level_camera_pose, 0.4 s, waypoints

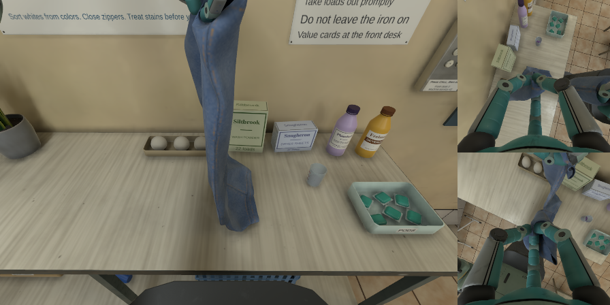R -30 39 326, -23 91 33, 96 26 -6, 2, tips 0 -11 145, 9 1 147, -6 4 147. L -29 39 458, 58 80 13, 60 -32 -73, 2, tips 0 5 146, 2 -8 146, -14 -3 144. Base. Head 0 42. Camera 1448, 0 67 74, 100 0 0
R492510331477591533596526494002t500500500i500500500m500500500 L493510364558580513560468427002t500500500i500500500m500500500 B500500500 E500500

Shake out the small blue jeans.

R488514332477591533596526495039t500527482i463483466m536479465 L488514365557582511560468427036t500471478i469524467m532513476
